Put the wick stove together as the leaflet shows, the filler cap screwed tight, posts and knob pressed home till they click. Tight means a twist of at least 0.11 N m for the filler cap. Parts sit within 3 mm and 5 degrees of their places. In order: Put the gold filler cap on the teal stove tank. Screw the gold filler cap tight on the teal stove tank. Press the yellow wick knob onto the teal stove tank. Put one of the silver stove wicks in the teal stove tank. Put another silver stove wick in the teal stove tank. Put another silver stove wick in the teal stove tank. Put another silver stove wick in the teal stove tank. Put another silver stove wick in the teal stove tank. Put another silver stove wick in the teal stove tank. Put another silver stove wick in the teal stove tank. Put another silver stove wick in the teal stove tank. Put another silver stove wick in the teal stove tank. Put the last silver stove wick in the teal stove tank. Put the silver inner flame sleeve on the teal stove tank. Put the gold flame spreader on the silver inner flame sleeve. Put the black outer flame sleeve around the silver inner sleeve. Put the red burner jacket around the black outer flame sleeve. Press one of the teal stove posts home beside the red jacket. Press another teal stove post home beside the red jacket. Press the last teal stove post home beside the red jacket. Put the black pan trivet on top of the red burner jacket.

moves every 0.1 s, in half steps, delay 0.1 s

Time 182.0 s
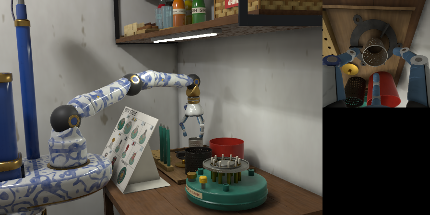C509 R540603686504600500599496486087t500448647i545526647m455526647e468538643

hold
hold
R500522498
R498544496
R498546498
R498532500
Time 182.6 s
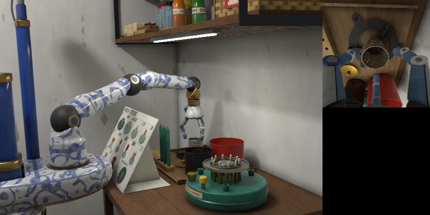C509 R539609685504600501599496486087t500448647i545526647m455526647e467538644

R500518500
hold
hold
hold
Rt500505500i496497500m504497500
hold
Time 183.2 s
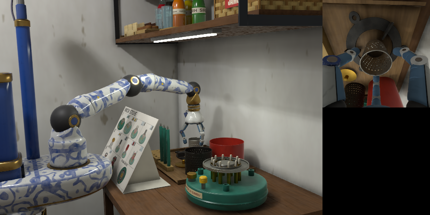C509 R539612685504600501599496486087t500449647i545526647m455526647e467539644

Rt500505500i496497500m504497500
Rt500505500i496498500m504498500
Rt500505500i496498500m505498500
Rt500505500i496498500m505498500
Rt500505500i496498500m504498500
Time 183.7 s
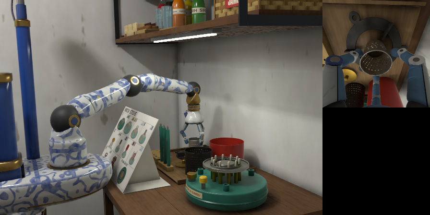C509 R539612685504600501599496486072t500457647i539522647m462522647e467539644

Rt500502500i496498500m504497500
Rt500502500m503498500
Rt500508498i491495498m509494498
Rt500513497i485491496m516491496
Rt500515496i482490495m518490495
R500486500
R500462500
R500440496m517489495
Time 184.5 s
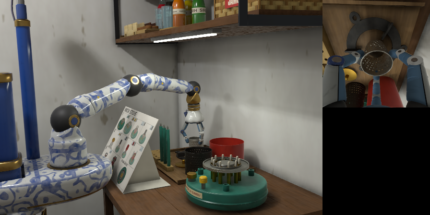C509 R539609685504600501599496486066t500460646i536521646m464521646e467538644

R505424488t500513497
R512418471
R520418447
R526426428e508466471
R531438414
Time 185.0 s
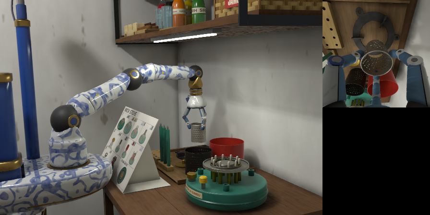C509 R543589675504600501599496486066t500460646i536521646m464521646e469530638

R532452406
R532462400
R530468398
R529472396
R527478394
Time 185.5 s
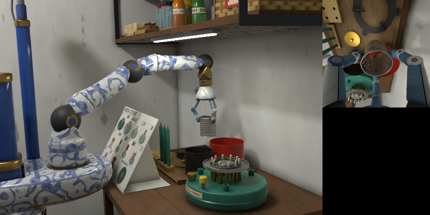C509 R552579649504600501599496486066t500460646i536521646m464521646e472522627

R525484394
R523486394
R521488393
R517490391i484489495m517490495
R515494389e513496461
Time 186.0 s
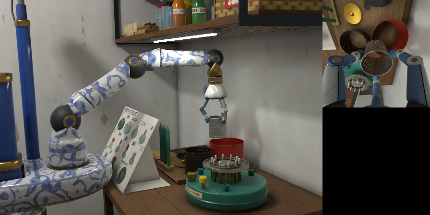C509 R558576621504600502599497486066t500460646i536521646m464521646e475517615

R513494391
R509496392
R505496390
R501496388
R497496389498500500500
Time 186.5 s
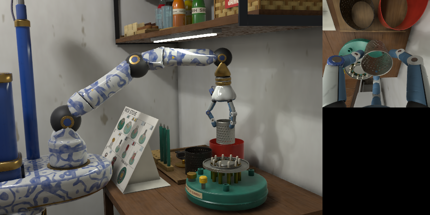C509 R560575592504600502599497486066t500460646i536520646m464521646e478516602

R491496391
R483496392
R477496392
R473504410
R477518438
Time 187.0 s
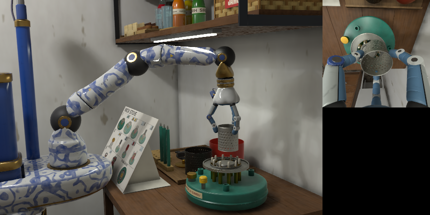C509 R556574564504600501599496486066t500460646i536520646m464521646e477513591

R485520469
R493510489
R498502498
hold
hold
R498514502
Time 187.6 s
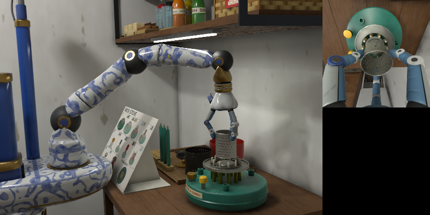C509 R554577560504600501599496486066t500460646i536520646m464521646e477512590

R496526502
R498528500e505506510
R500524500
R500522500
R500518500
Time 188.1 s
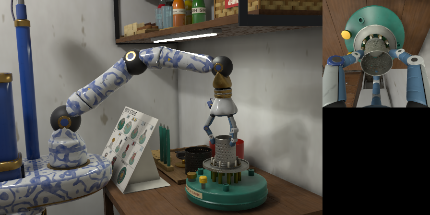C509 R554584560504600501599496486066t500460646i536520646m464521646e477513592

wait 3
Rt500510498i487493497m513492497
Rt500503499i496497499m504497499
Rt500499500i501500500m499500500
Rt500499500i501501500m499501500
Rt500499500i501501500m499501500
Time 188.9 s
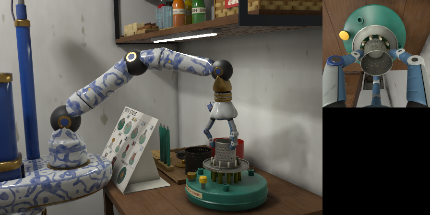C509 R554585560504600501599496486071t500457646i538522646m462522646e477513592

R500498500t500498500i502501500m498501500
Rt500494500i505503500m495503500
R500496500t500493500i505503500m494503500
R498486500m496502500
R498474500
R500466500
R500468500
